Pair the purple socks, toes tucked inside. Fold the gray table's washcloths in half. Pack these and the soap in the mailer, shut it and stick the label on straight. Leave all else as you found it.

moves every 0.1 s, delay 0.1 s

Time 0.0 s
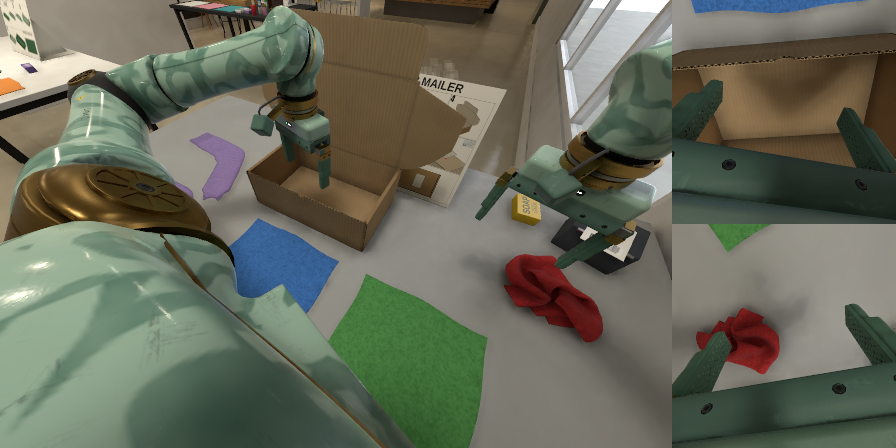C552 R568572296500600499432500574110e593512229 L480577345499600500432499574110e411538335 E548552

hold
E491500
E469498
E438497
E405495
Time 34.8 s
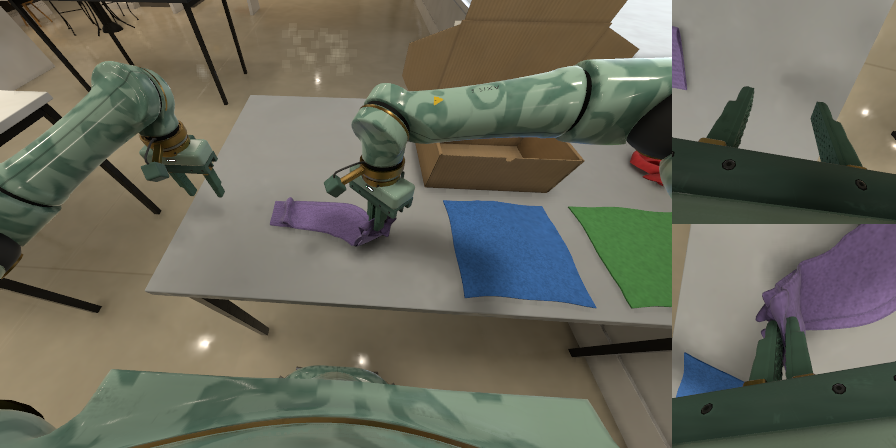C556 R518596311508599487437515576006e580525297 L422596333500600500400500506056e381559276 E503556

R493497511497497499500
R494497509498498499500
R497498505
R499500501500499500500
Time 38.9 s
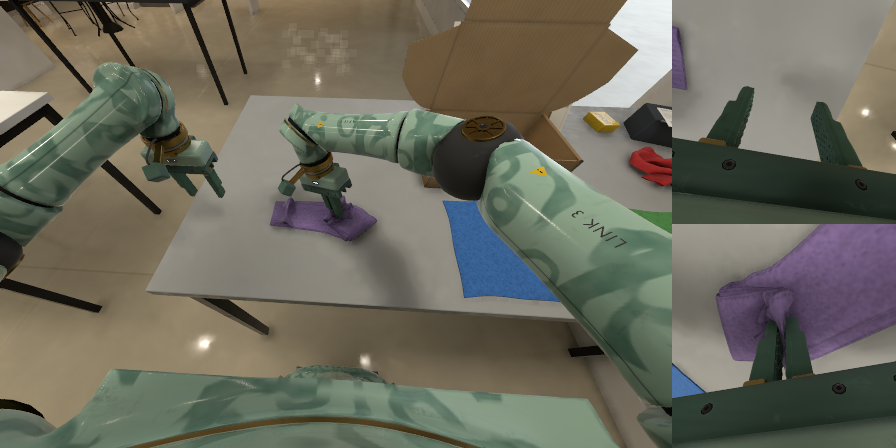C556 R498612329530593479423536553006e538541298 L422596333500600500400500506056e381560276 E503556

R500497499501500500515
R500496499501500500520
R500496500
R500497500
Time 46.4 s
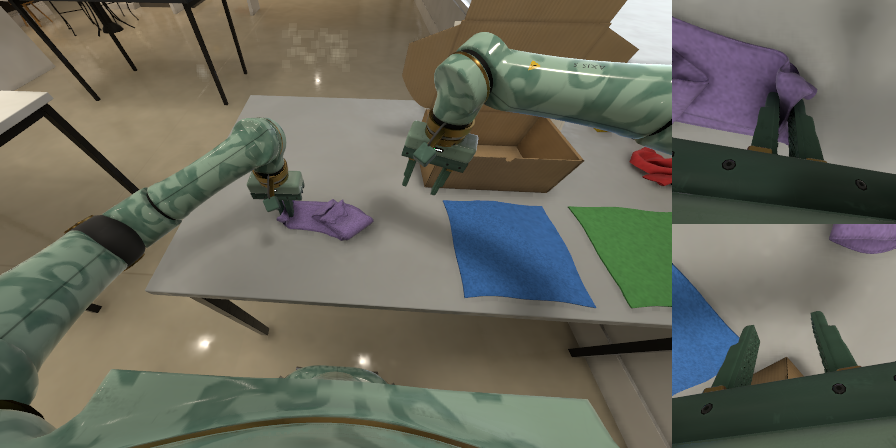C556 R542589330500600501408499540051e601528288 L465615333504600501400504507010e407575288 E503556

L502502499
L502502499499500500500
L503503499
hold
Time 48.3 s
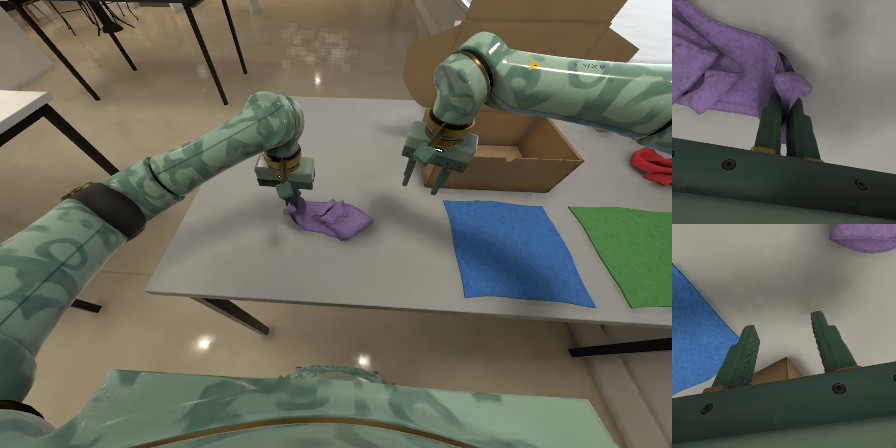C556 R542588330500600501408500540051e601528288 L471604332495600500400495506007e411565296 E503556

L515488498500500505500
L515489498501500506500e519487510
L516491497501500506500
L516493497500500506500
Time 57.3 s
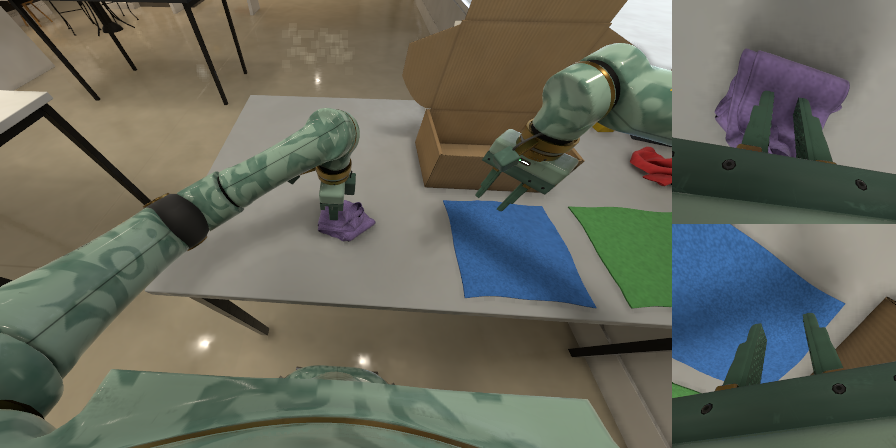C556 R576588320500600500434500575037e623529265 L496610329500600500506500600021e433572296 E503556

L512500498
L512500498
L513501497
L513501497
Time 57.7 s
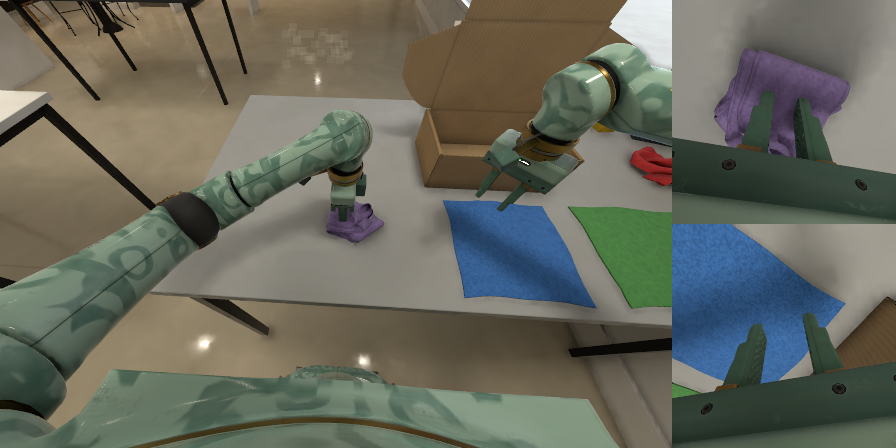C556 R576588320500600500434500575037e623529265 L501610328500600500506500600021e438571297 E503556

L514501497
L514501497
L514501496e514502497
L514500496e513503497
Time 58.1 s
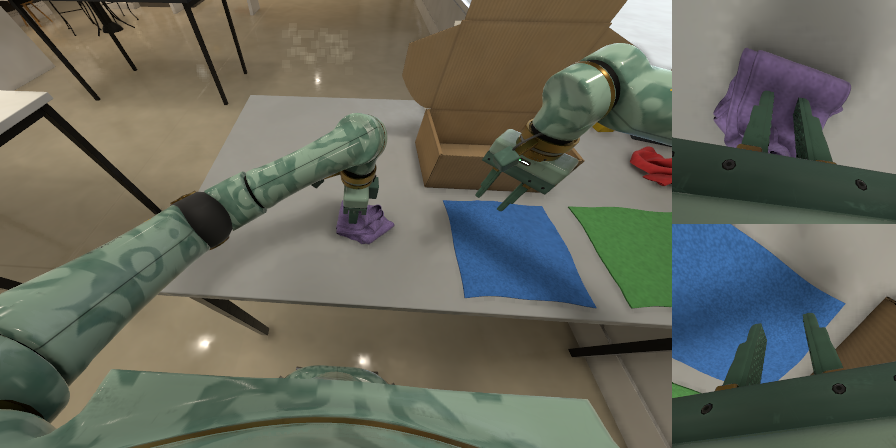C556 R576588320500600500434500575037e623529265 L507611327500600500506500600021e443571297 E503556

L514500496
L514500496
L515498496
L515496496
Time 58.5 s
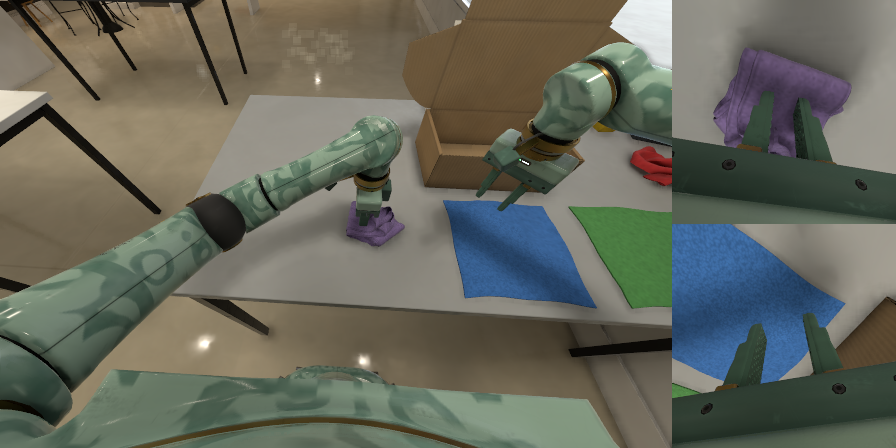C556 R576588320500600500433500575037e623529265 L514611326500600500506500600021e449571296 E503556

L513495496500500500503
L511493496
L509491496
L508489496
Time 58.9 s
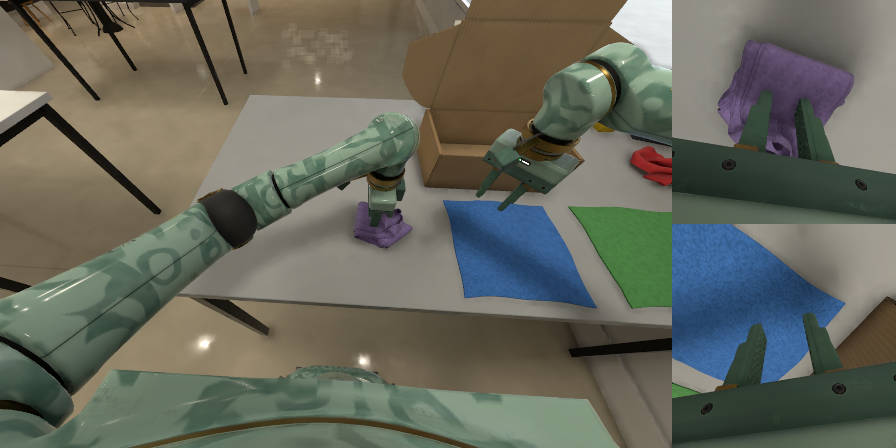C556 R576588320500600500434500575037e623529265 L519608324499600500506500600024e454569296 E503556

L507487496500500499504
L506485495
L506485495500500500500
L505485495
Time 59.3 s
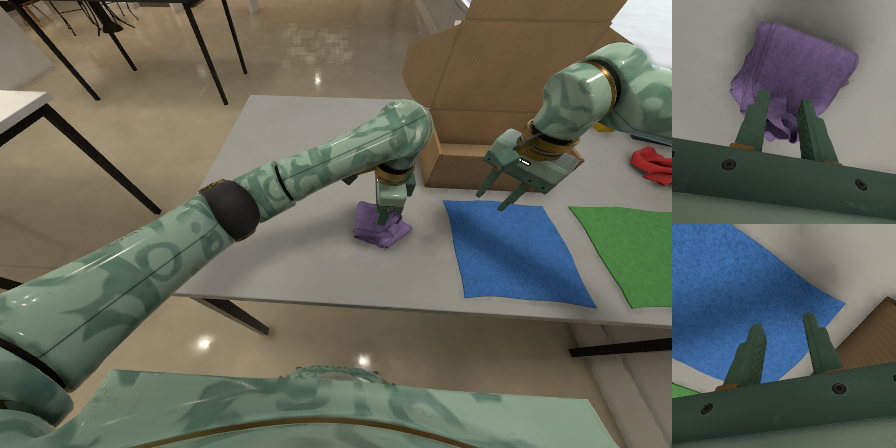C556 R576588320500600500433500575037e623529265 L522602322500600500506500600028e456565297 E503556

L504485495500500500503
L504487495
L503488495
L503488494
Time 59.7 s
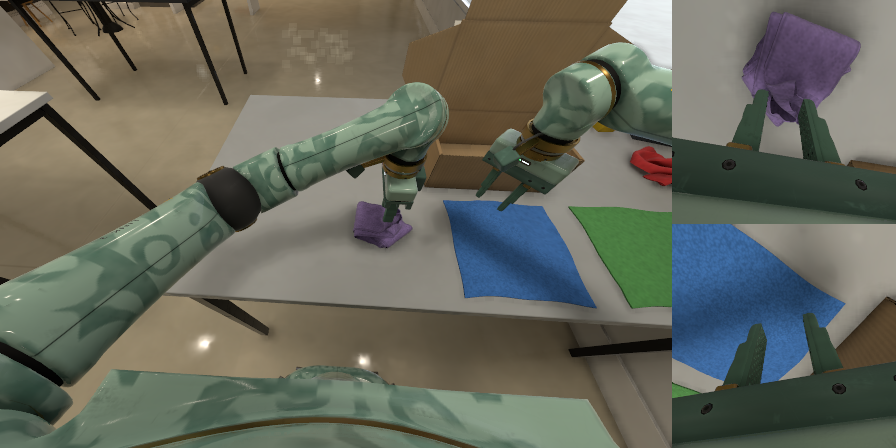C556 R576588320500600500434500575037e623529265 L524597320500600500506500600031e458560299 E503556

L503488494
L502488494
L501488493
L501489493
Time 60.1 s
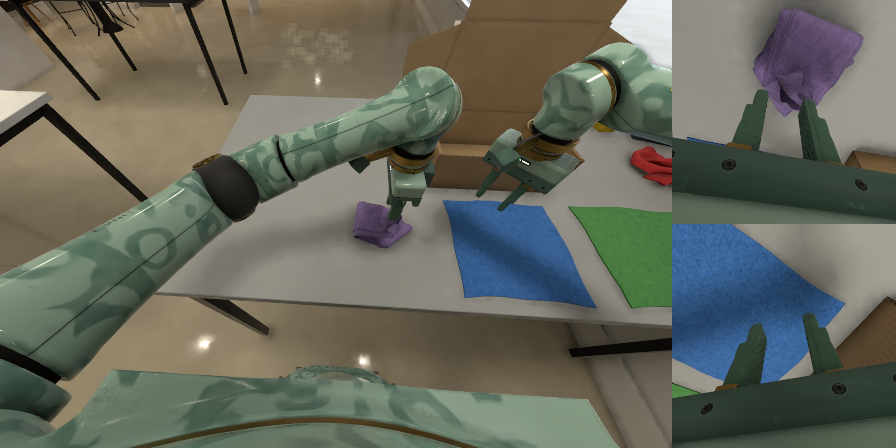C556 R576588320500600500434500575037e623529265 L525591318500600500506500600031e458556300 E503556

L501490494
hold
L500498499
hold
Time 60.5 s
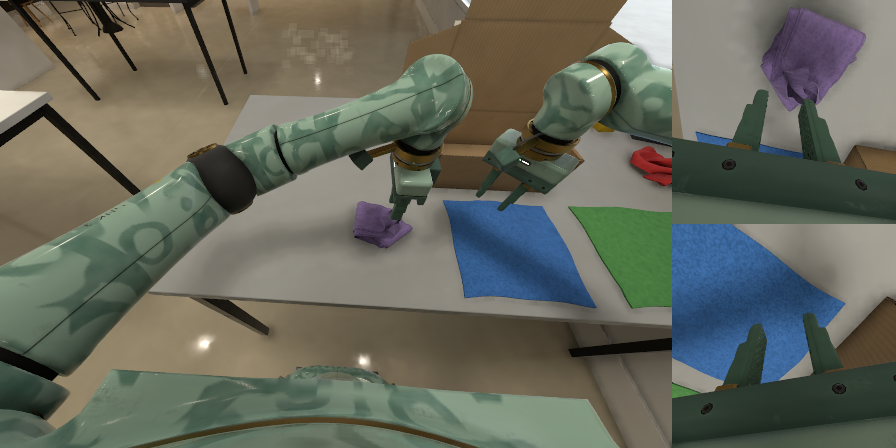C556 R576588320500600500434500575037e623529265 L526588316500600500506500600031e458553301 E503556

hold
hold
L500499499
hold
L500499499
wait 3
R499499500 L499499500
R497499500 L498499500 B500498500
R496499500 L496500500 B500497500
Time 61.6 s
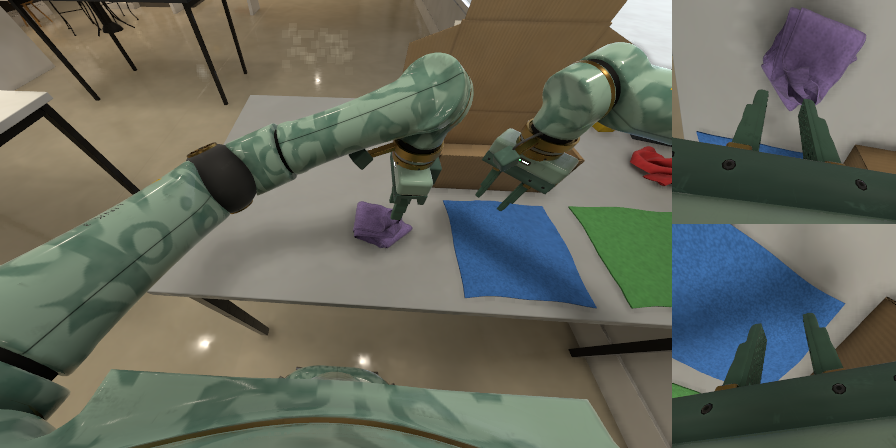C556 R576588321500600500434500575037e623529265 L526588316500600500506500600031e458553301 E503556

R496500499 L496500499 B500496500
R494500499 L494499499 B500494500
R493499500 L493499500 B500493500
R492499500 L492500500 B500492499
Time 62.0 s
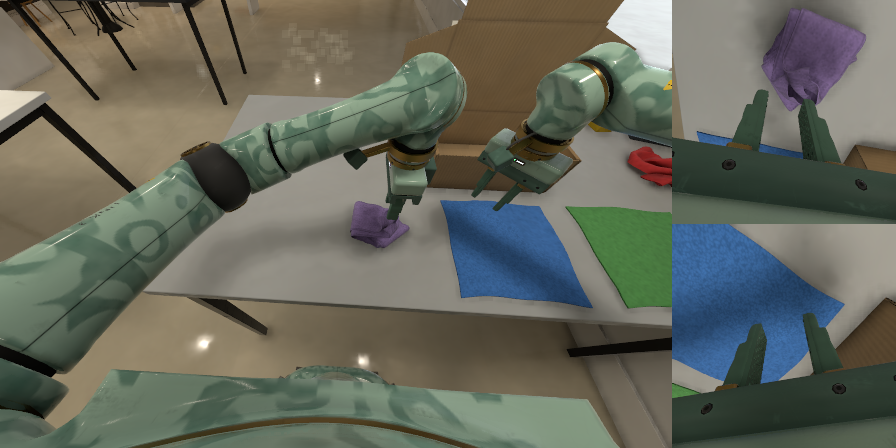C556 R574588320500600500433500575037e622529266 L524588316500600500506500600031e456553302 E503556

R491500500 L490500500 B500491499
R490500500 L490500500 B500490500
R489499500 L489499500 B500489500
R488499500 L488499500 B501488500
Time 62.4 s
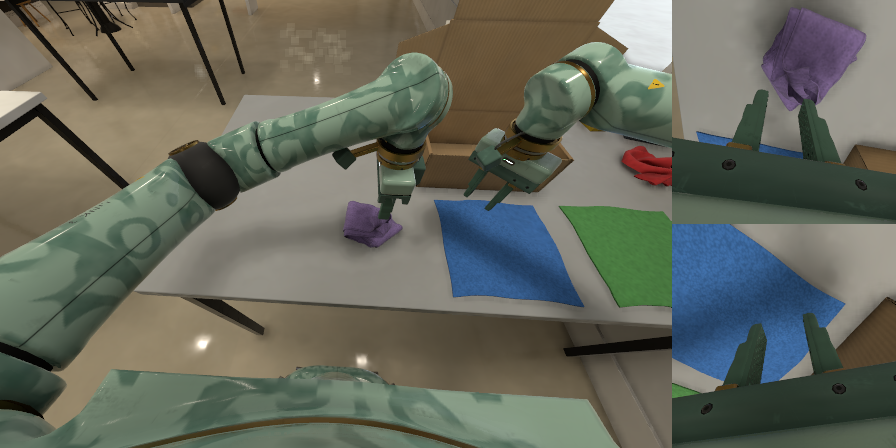C556 R570588321500600500433500575037e620529269 L519588316500600500506500600031e451553303 E503556

R486499501 L487500500 B501487499
R486500501 L486500500 B500487499
R486499500 L485499500e487502501 B500486500
R484499500 L484499500e487503500 B500485500
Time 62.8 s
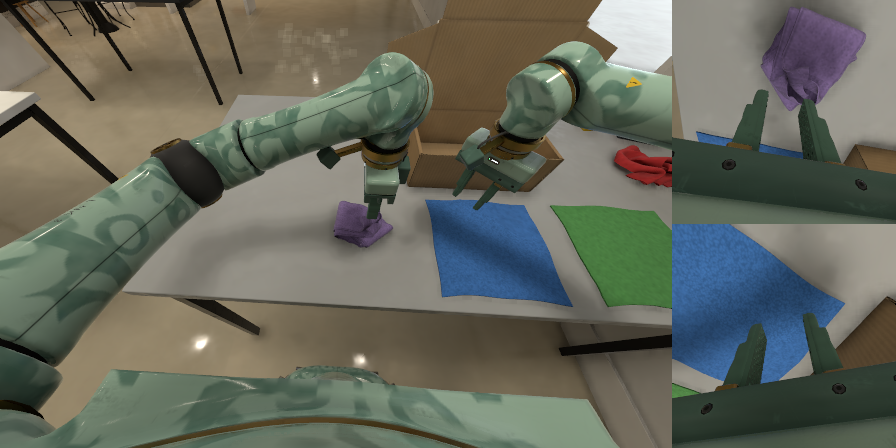C556 R564588321500600500434501575037e617529272 L513588316500600500506500600031e445553304 E503556

R484500501 L485500501 B500485499
R484500501 L484500501 B500484499
R483499500 L483499500 B500483500
R484499500 L484499500500499501500 B500484500
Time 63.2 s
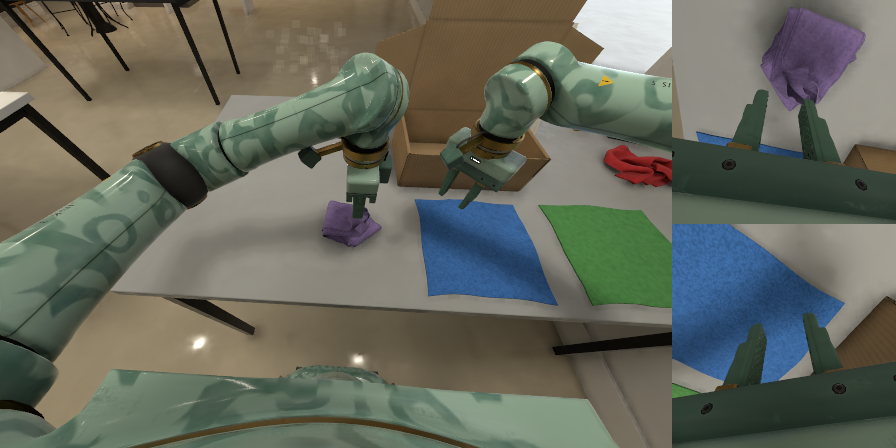C556 R557588322500600500434501575037e613529277 L506588317500600500506500600031e438554304 E503556

R484500500 L484500500 B501484499
R482500500 L482500500 B501483499
R483500501 L483500500 B500483499
R484499500 L484499500e485504498 B500484499
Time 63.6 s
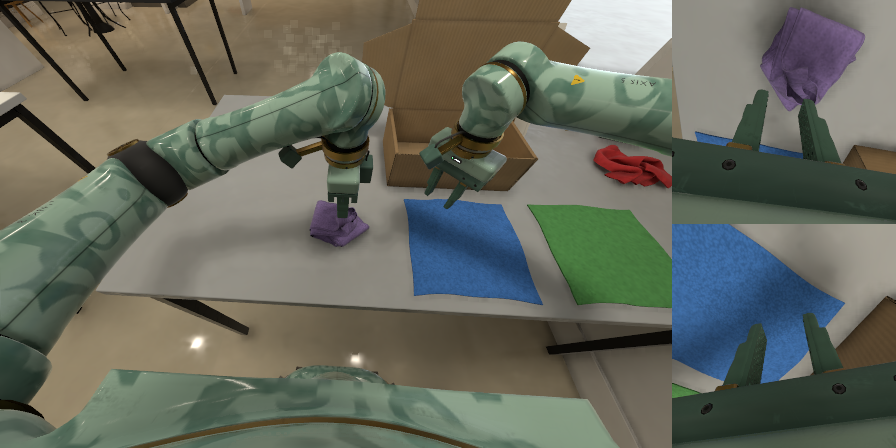C556 R549589322500600500433501575037e608529281 L499588317500600500505500600031e431553304 E503556

R483498499 L483499500 B500484500
R483499501500499500500 L483500501 B500484500
R484500501 L485500500 B500484499
R485500500 L486500500 B500485499
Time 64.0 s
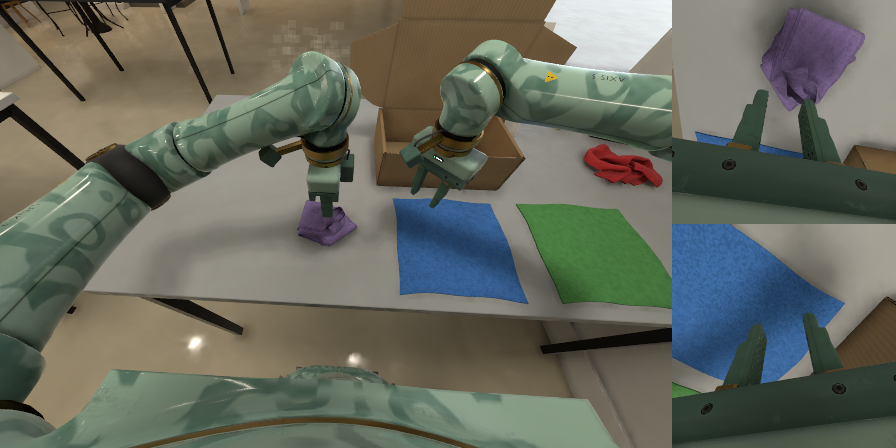C556 R542588322501600500433501574037e604529285 L491588317500600500505500600031e424554303 E503556

R486499499 L486499500 B500486500
R486499500 L486499500 B501487500
R487499500 L486500500 B501487500
R488500500 L488500500 B500488499
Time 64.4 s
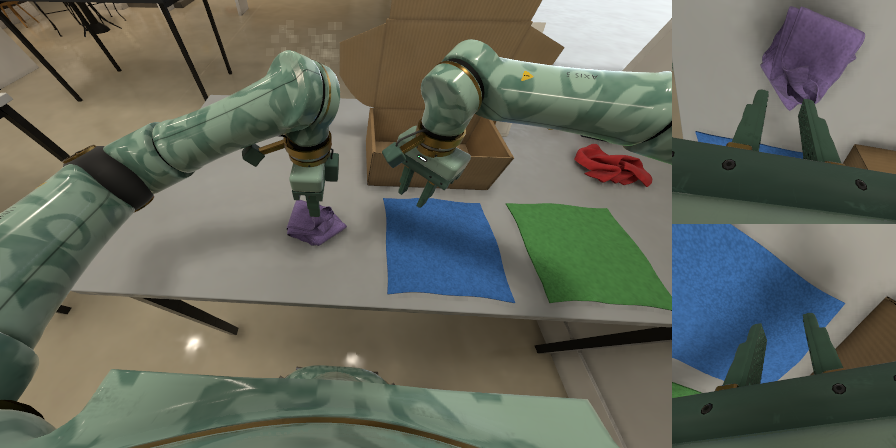C556 R536588322501600500433501574037e599529288 L485588318500600500505500600031e418554302 E503556

R489500500 L489499499 B500489499
R489499500 L489499500 B500490500
R491499500 L491500500 B500491500
R492500500 L492500500e494504497 B500492500
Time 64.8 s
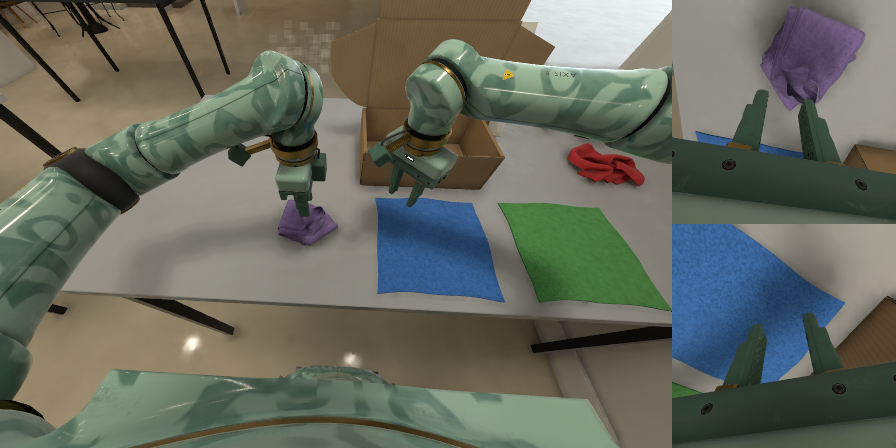C556 R531588323501600500433501574037e595529291 L480588318500600500505500600031e414554301 E503556

R493500500 L493499500 B500493500
R494499499 L494499500 B500494499
R496499499 L496500500 B500496499
R497499500 L497500499 B500497500
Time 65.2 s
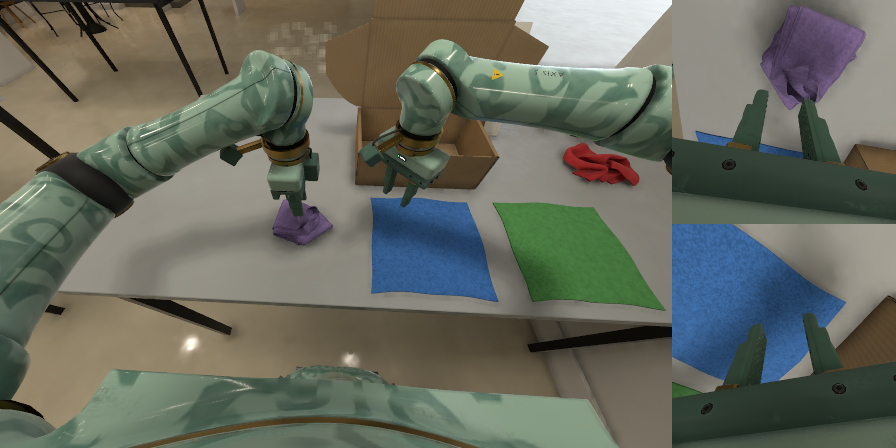C556 R528588323501600500433501574037e593529292 L478588318500600500505500600031e411555299 E503556

hold
hold
R500500499
hold
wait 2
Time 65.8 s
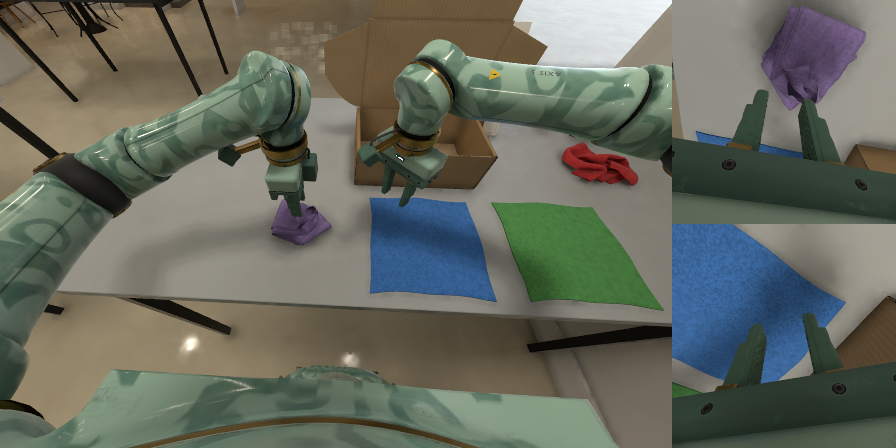C556 R527588323501600500433501574037e593529292 L477588318500600500505500600031e411555299 E503556

B500496500
B500486500
B500474501
B500463501
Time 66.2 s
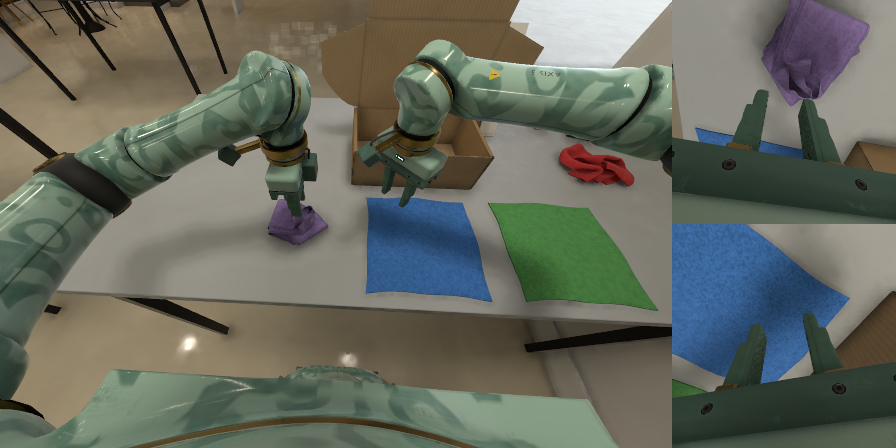C556 R528588323501600500433501574037e592530292 L477588318500600500505500600031e411555299 E503556

B500454501
B501449502
B501447502
B500448502
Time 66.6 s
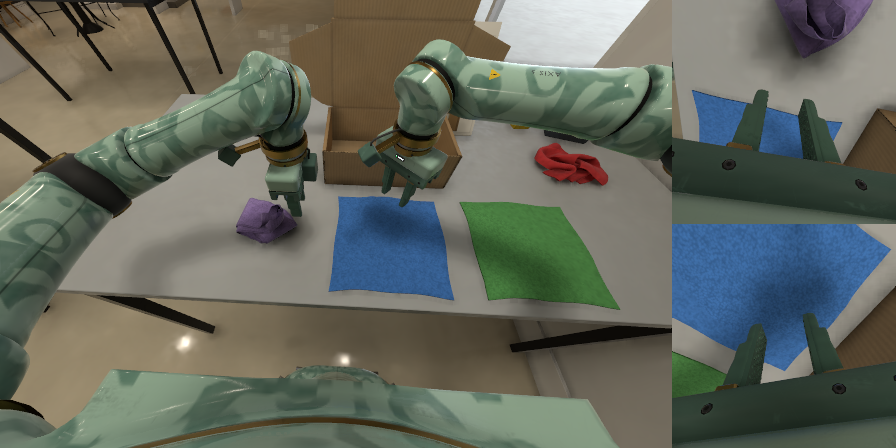C556 R527588323501600500433501574037e590529292 L477588318500600500505500600031e408555299 E503556

B500453501
B500461501
B500473501
B500486500
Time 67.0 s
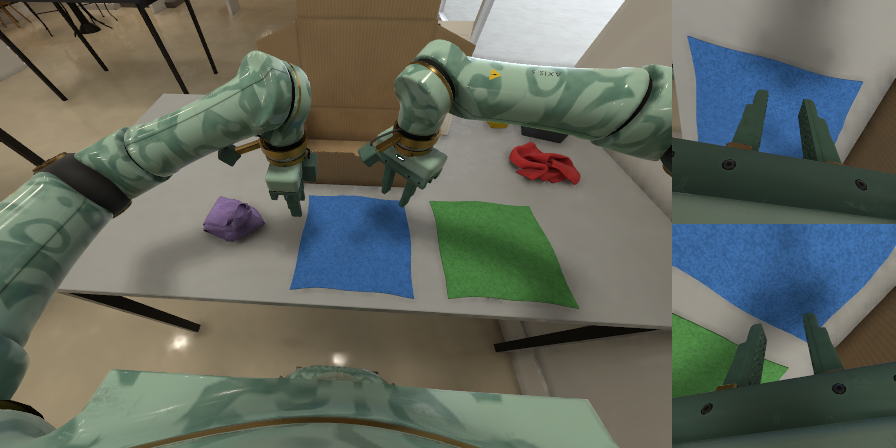C556 R527588323500600500433500574037e591529292 L477588318499600500505500600031e409555299 E503556

hold
hold
hold
hold
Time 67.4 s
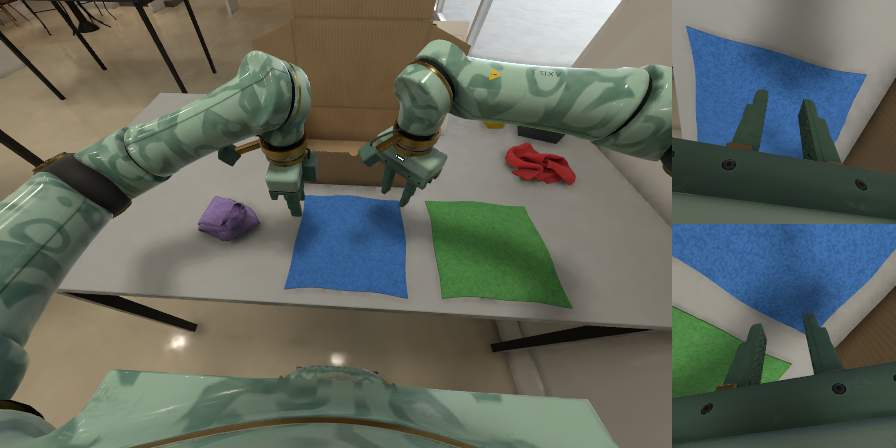C556 R527588323501600500433501574037e593530292 L477588318500600500505500600031e411555299 E503556

R501500496500504500500 L501500498
R502501493500509500497 L501501497
R503504491500512500500 L501504497
R503506490500514500500 L501506497
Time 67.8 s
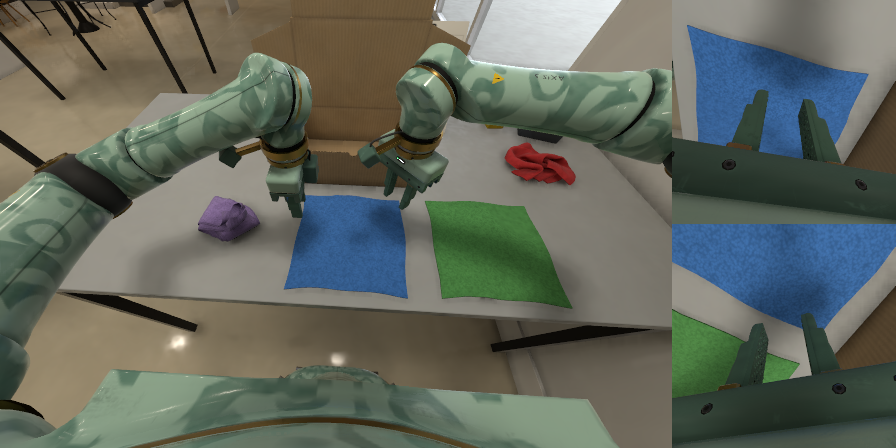C556 R528589321501600500440501580034e594530292 L477589317500600500505500600031e411555299 E503556

R503509490500516500500 L501510497
R504513490500517501500 L501513497
R504517490500518501500 L502516497
R503519490500518500500 L502519497
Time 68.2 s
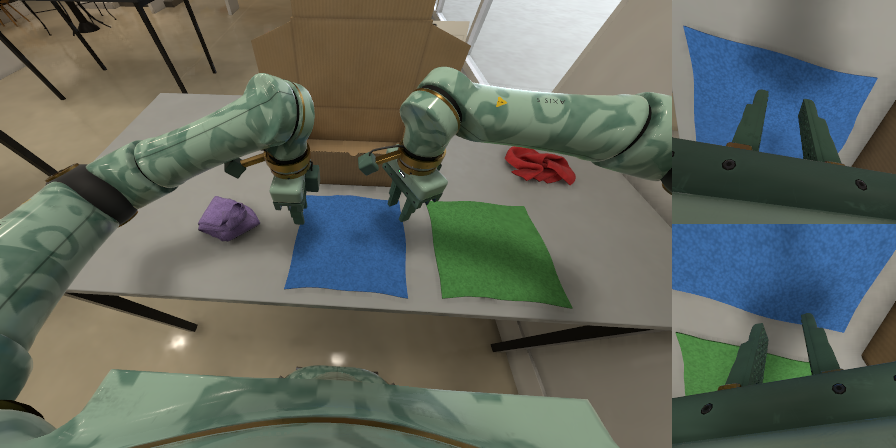C556 R530594317500600500462500592034e597534290 L478594316500600500505500600031e411558298 E503556

R503520491500517500500 L500521498
R502521492500517500500 L500521499e502523490
R502522493500516500500 L500522499
R501523495501515500500 L500523499
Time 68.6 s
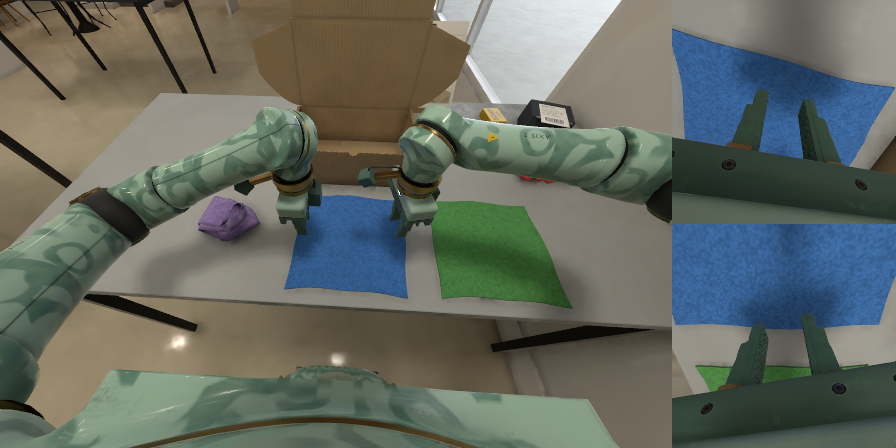C556 R531603313500600499488501599034e599542289 L478603315500600500505500600031e412567295 E503556

R501523496501513500500 L500522500
R501521496500510500500 L500520500
R501512498500505500500 L500512500
hold
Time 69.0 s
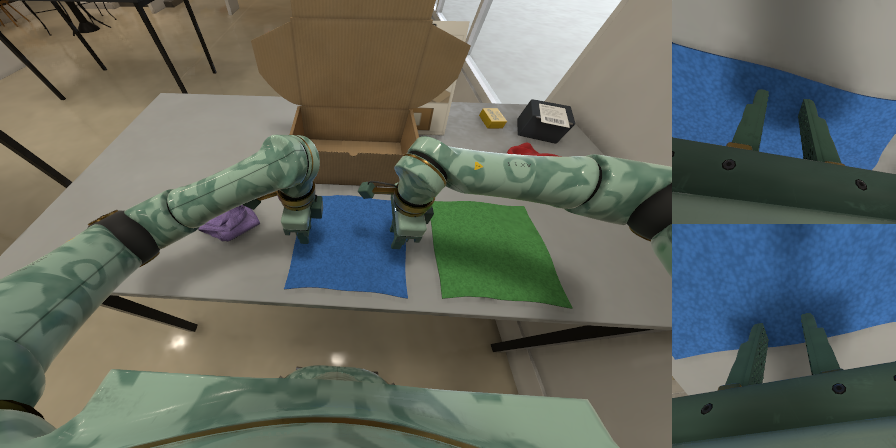C556 R531613311500600500505500600034e599549287 L478613315499600499505501600031e413575290 E503556

R500500499500500500500 L500500499
hold
hold
R500503500 L500504499
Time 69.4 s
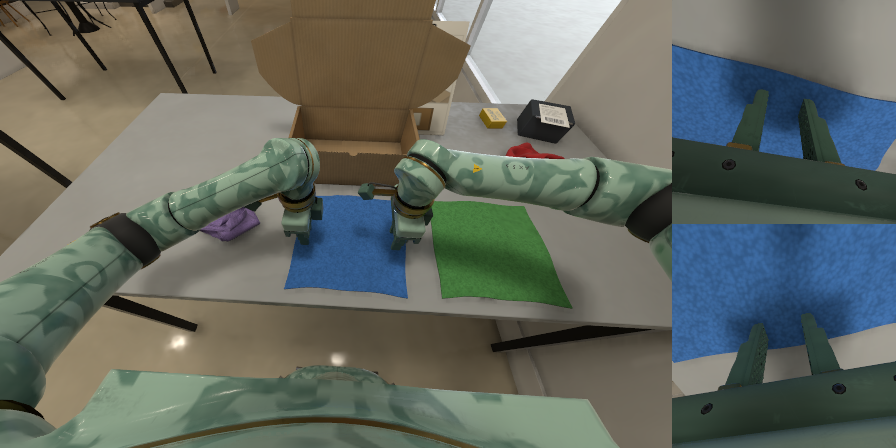C556 R531613311500600500506500600034e599549287 L478613315499600500506500600031e413576290 E503556

R500507500 L500508499
R500507499 L500506500
R499504499 L500503500
R499503500500500500497 L500503500
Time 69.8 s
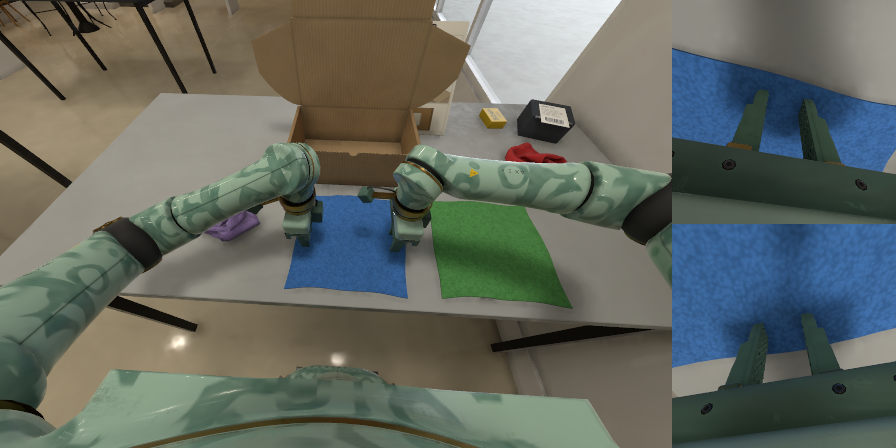C556 R531616311500600500506500600034e599551287 L478615315499600500505500600031e414577289 E503556

R500503500
L500502500
R500502500500500500496
R500502500500500500508
R500502500500500500497 L500502500500501500496
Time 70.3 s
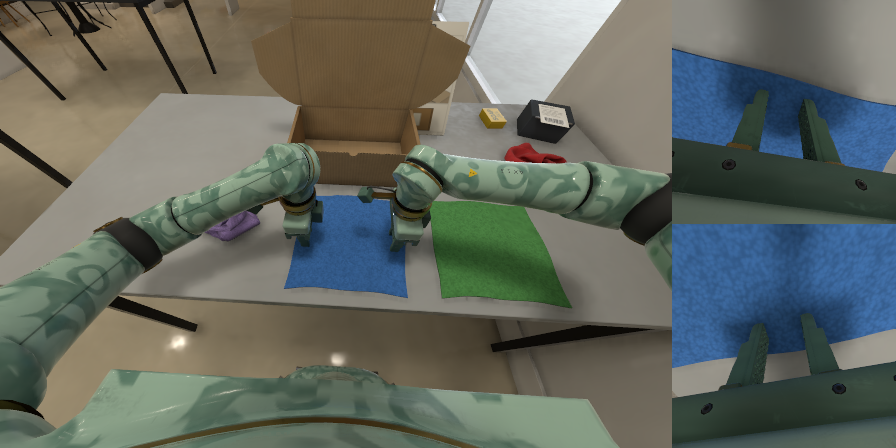C556 R531616311500600500506500600030e599551287 L478616315499600500505500600031e414578289 E503556

hold
hold
hold
R500503500500500500494 L500502500500500500495
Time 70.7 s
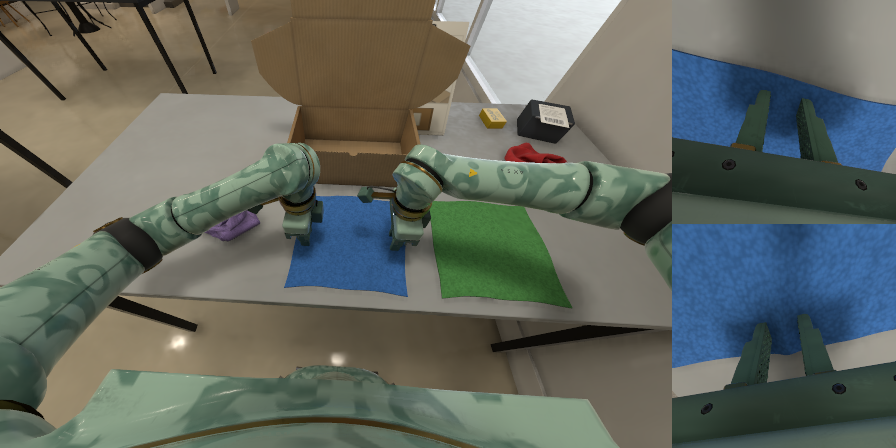C556 R531616311500600500506500600027e599551287 L478616315499600500506500600027e414578289 E503556

hold
R500502500500500500496 L500502499500500500495
hold
R500502500500500500495 L500502500500500500494
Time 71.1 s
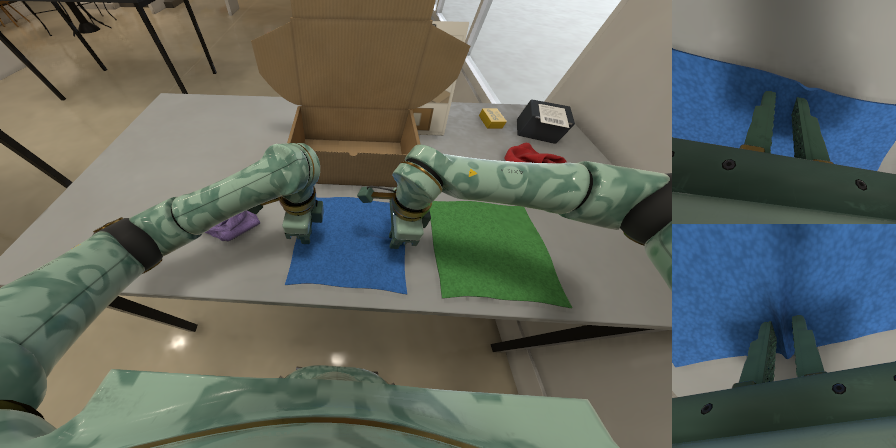C556 R531616311500600500506500600017e599551287 L478616315500600500506500600018e414578289 E503556

hold
R500502500500500500496 L500502500499500500497
hold
R500503500500500500497 L500502500500500500497
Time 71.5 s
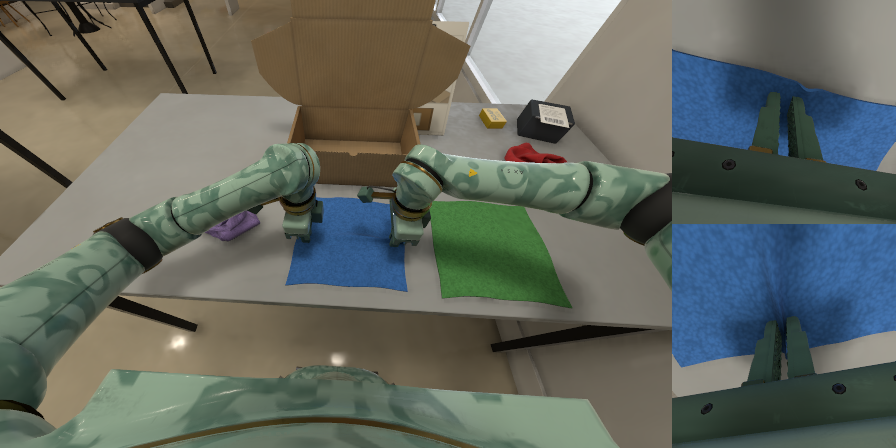C556 R531616311500600500506500600008e599551287 L478615316500600500506500600009e414578289 E503556

hold
L500502499500499500495
R500502500
hold
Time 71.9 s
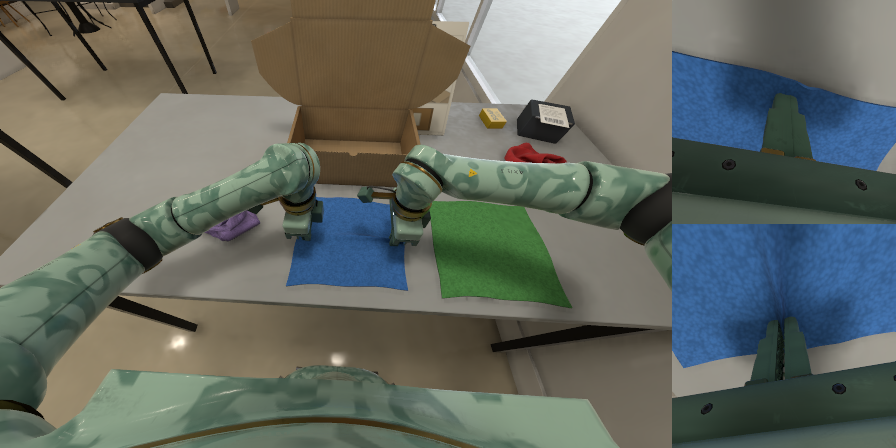C556 R531616311500600500506500600004e599551287 L478616315500600500506500600000e414578289 E503556

R500502500500500500490 L499503500
hold
L500502500
R500503500
hold
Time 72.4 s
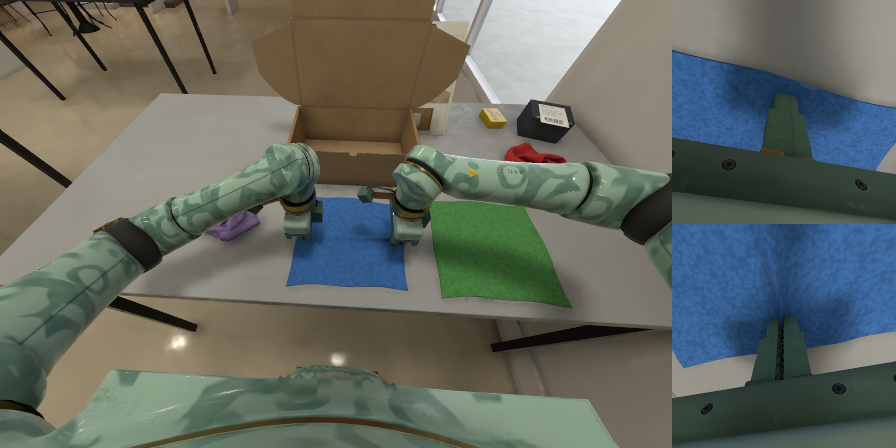C556 R531616311500600500506500600003e599551287 L478616315500600500506500600000e414578289 E503556

hold
R500502500
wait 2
L500500500
L499499500
L499498500500501500500
L500496500500501500524
L500495500
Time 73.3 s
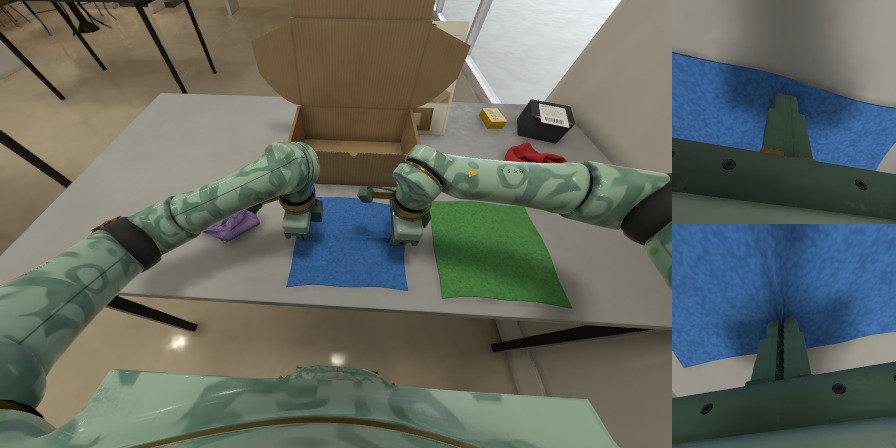C556 R531616311500600500506500600003e599551287 L478615315500600500506500600000e413577289 E503556

L500496500500500500540
L500499499500500500521
L500501499
L500502500
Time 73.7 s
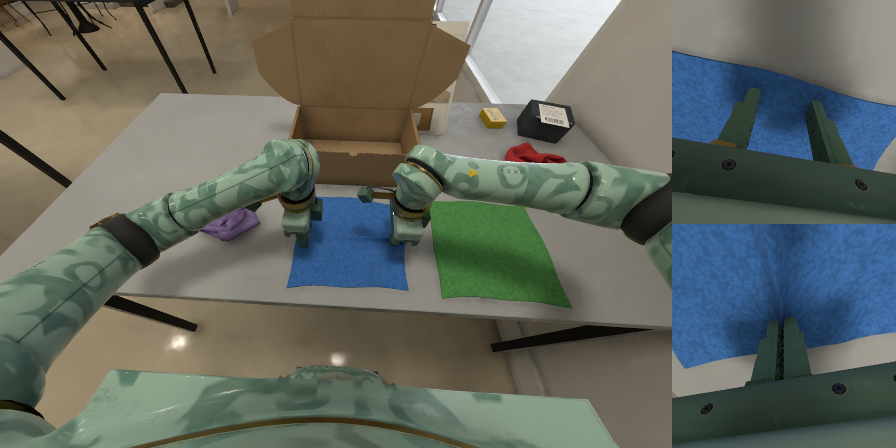C556 R531616311500600500506500600003e599551287 L478614315500600500506500600045e413576290 E503556

hold
hold
hold
L500502500
L500506500
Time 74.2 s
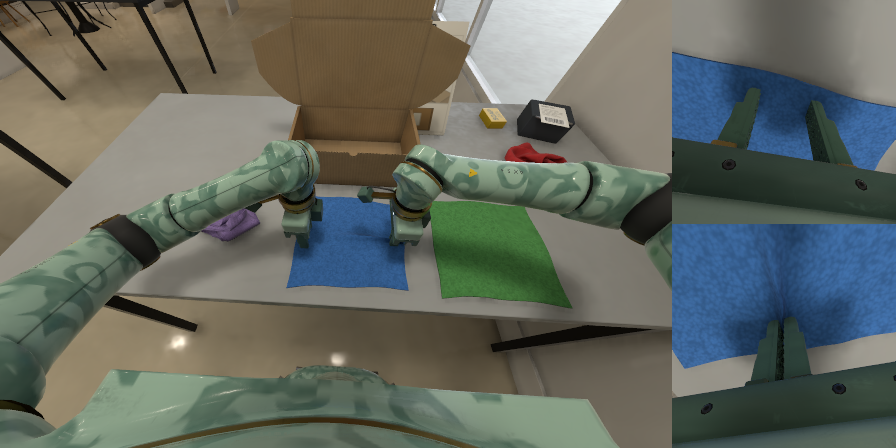C556 R531616311500600500506500600003e599551287 L478614315500600500506500600045e413576290 E503556

L500508500
L500506500
hold
L500504500
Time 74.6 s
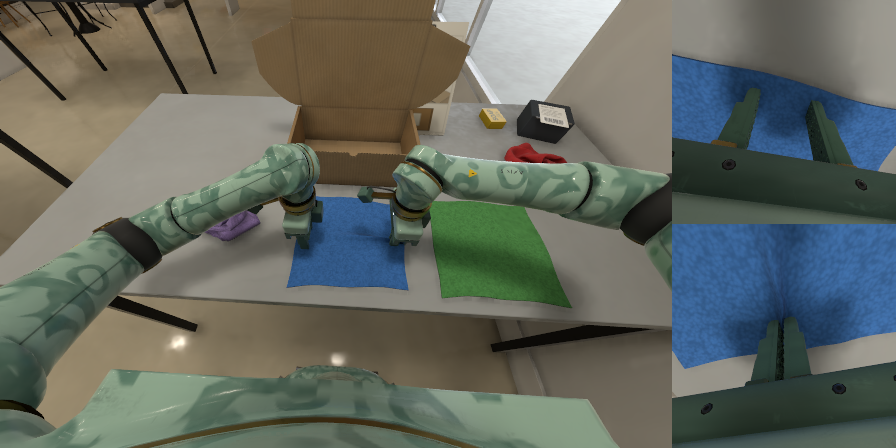C556 R531616312500600500506500600003e599551287 L478616316500600500506500600045e414578289 E503556

hold
L500503500
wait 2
L500503500500500500495
hold
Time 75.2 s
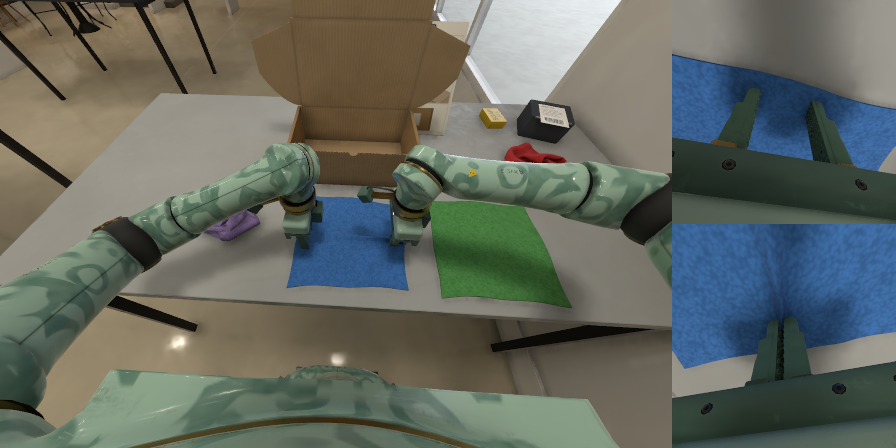C556 R531616312500600500506500600003e599551287 L478616316500600500506500600045e414577289 E503556

hold
L500502499
L500503499500500500497
hold
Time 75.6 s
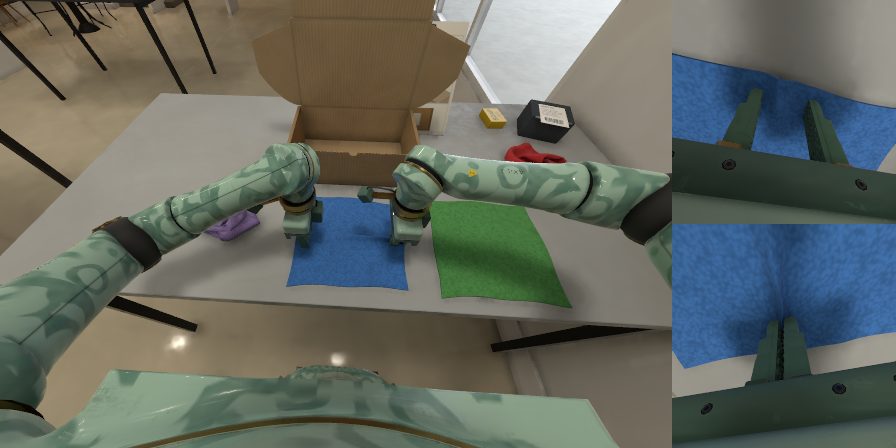C556 R531616311500600500506500600003e599551287 L478615315500600500506500600040e414577289 E503556

hold
hold
L500503500499500500496
hold
hold
